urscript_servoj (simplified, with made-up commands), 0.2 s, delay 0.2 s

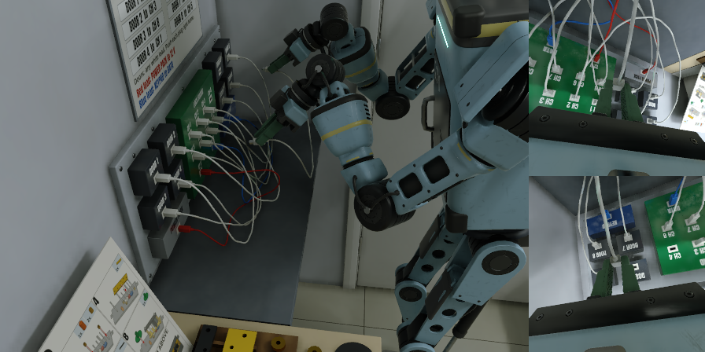R joints 29 15 -8 131 4 -102 19, 481 -271 1084, 77 -9 -63, 11 99 0, 15. L joints 38 -10 -44 107 -27 -111 46, 467 21 1039, 68 21 -70, -28 96 1, 15. Torso joints 517. Base. Camera 264 961 1630, 17 -79 -59, -98 -17 -5
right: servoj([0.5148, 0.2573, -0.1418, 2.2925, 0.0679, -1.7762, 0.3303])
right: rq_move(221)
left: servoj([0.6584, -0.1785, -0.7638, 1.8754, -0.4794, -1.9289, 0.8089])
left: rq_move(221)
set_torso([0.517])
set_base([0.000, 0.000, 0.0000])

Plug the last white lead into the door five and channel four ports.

right: servoj([0.6950, 0.2323, -0.1574, 2.0187, 0.1821, -1.7370, 0.2454])
right: rq_move(255)
left: servoj([0.8010, -0.1988, -0.8529, 1.7746, -0.2455, -1.8587, 0.8148])
left: rq_move(255)
